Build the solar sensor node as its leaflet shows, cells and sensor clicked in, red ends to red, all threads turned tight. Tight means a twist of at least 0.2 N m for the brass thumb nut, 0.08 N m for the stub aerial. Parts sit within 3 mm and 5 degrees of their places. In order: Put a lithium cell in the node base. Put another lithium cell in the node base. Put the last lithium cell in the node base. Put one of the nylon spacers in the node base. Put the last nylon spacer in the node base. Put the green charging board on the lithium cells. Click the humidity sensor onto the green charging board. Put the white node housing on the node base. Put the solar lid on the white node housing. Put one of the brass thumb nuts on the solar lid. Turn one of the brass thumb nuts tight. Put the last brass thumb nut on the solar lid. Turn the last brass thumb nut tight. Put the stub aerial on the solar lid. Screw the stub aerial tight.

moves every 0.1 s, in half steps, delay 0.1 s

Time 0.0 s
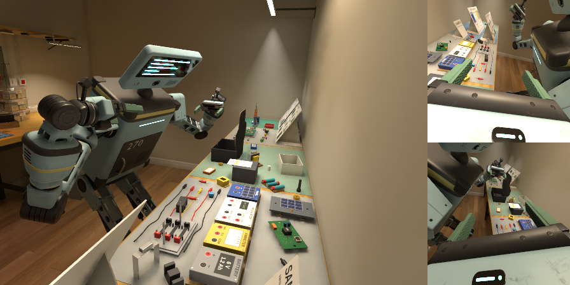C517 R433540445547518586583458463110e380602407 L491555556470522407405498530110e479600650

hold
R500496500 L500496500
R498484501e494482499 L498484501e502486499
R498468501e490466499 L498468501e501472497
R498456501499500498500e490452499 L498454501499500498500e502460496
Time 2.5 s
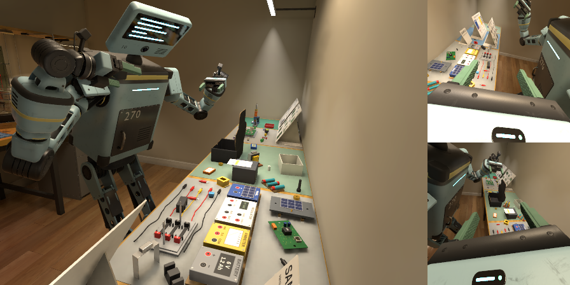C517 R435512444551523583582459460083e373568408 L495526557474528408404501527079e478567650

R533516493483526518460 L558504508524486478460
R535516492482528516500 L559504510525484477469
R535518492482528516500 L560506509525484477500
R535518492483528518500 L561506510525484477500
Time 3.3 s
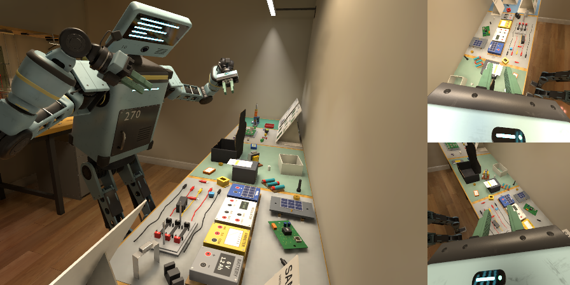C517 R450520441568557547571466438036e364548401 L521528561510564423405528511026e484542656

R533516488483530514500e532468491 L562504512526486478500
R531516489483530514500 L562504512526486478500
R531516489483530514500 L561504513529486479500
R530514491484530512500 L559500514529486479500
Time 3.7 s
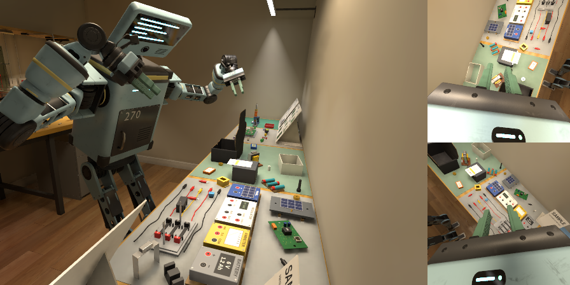C517 R457523438569568523559464428036e370541399 L535529564528575439409541509026e492540650

R531514489484530512500 L559502514529486479500
R531514489481530512500 L559502514529488479500
R530514491483530511500 L559502514529488482500
R528512492483530511500e548466505 L559500514529488482500
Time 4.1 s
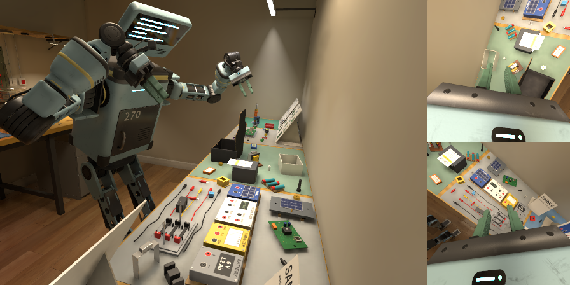C517 R463526436565576498546459421036e383537399 L547530567544580460415552511026e498537642

R527512490483530511500e537458502 L555500515529488482500
R522510490484526508500e535460506 L549498514525490484500
R517510494490520506500e527474504 L537500510519492488500
R511504495493514504500e519480504 L525498505513494491500
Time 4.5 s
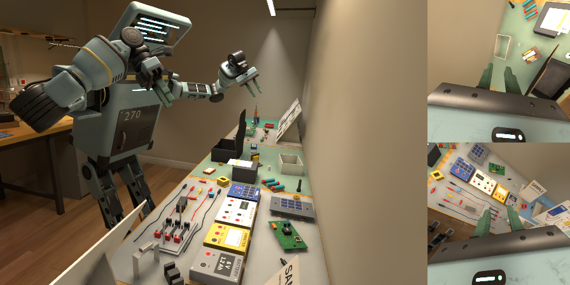C517 R469529434557579476532452418036e393529400 L559530570556580480421559515026e502535635

L512500504
hold
L500498500499500498500
hold
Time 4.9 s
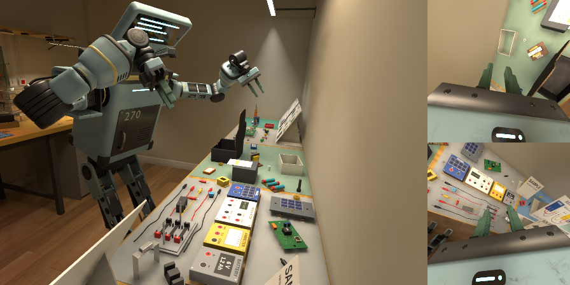C517 R470529433555579472529451418036e395527401 L561529571559579485422561516026e504535634

hold
hold
Le495484510
Le490468521
Le487462525
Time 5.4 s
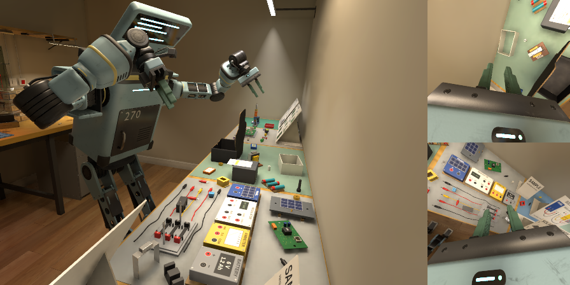C517 R470529433555579472529451418036e395527401 L561529570559579485423561516026e503533634

Le488466522
L499500498500500500500e489468519
Le489468516
Le490470514
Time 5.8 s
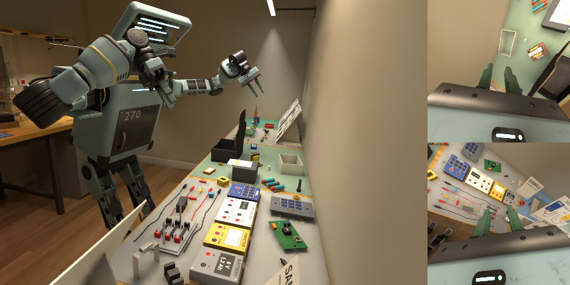C517 R470529433555579472529451418036e395527401 L561530570559579485423561516026e501526639

Le488472515
L500500500e489470512
Le487468513
Le489470509
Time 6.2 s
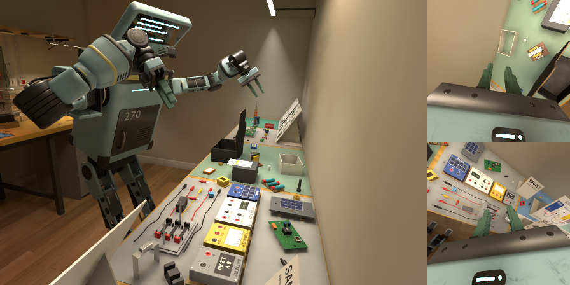C517 R470529433555579472529451418036e395527401 L561530570560579485423561516026e498519642

Le492474505
Le492474505
Re497496499 Le488470508
Le487472506
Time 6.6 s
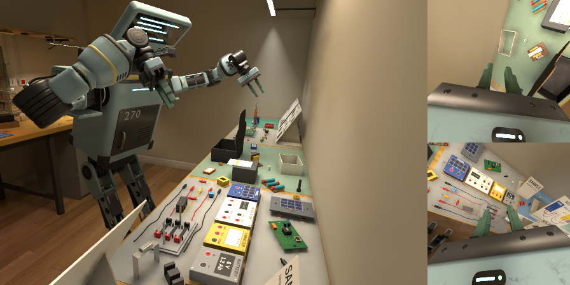C517 R470529433555579472529451418036e395526401 L561529570560579485423561516026e496513644

Le489476505
Le489472502
Le488470503
hold
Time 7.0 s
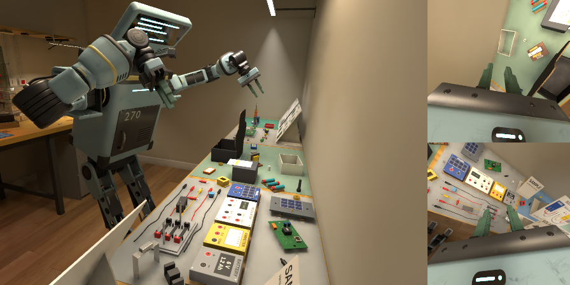C517 R470530433555579472529451418036e395526401 L561530571559579485423561517026e494507645

Le494486502
hold
hold
hold
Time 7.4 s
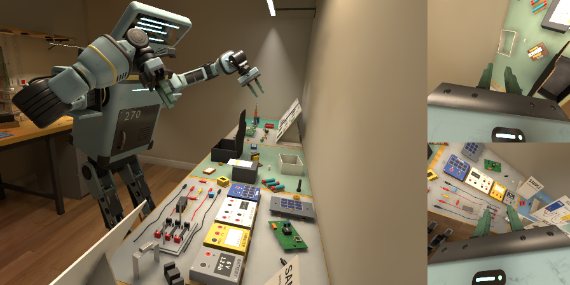C517 R470529433555579472529451418036e395526401 L561530571560579485423561517026e492504645

L500500500 E499500
E486493
E458481
E427466
E404456
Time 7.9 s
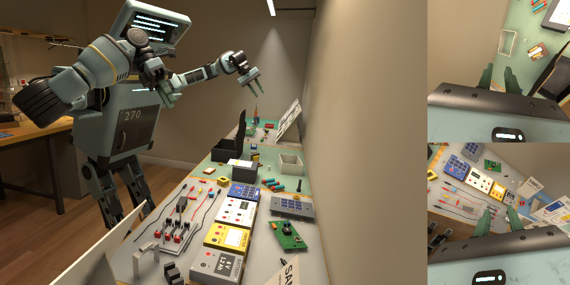C517 R470529433555579472529451418036e395526401 L561530571560579485423561517026e492504645

E402455
E421464
hold
hold
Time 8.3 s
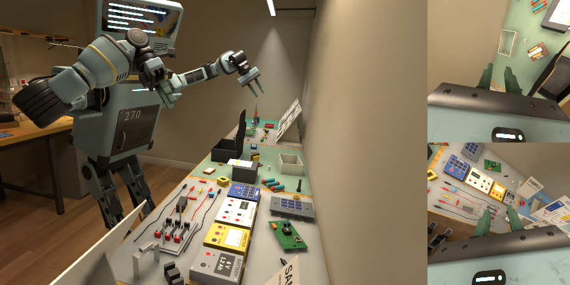C517 R470529433555579472529451418036e395526401 L561530571560579485423561517026e492504645

hold
hold
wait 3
B500499500
B502496499
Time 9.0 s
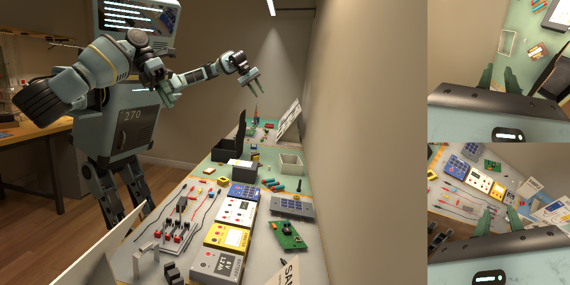C517 R470529433555579472529451418036e395526401 L561530571560579485423561517026e492504645

R500500500 B505491497
B508486496
B511481495
B513477493
